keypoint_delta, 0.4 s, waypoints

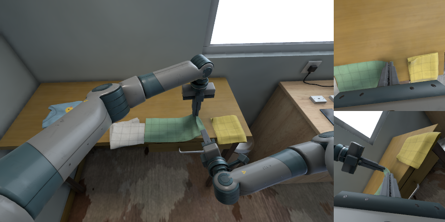R 159 590 386, -5 33 94, 39 88 -29, 2. L 135 596 505, 5 100 1, 100 -5 5, 3. Base. Head -3 49. Camera 1489, 0 75 66, 100 0 0

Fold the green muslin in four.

R466464499496507498503492503 L465472500521496501512500500 B500500500
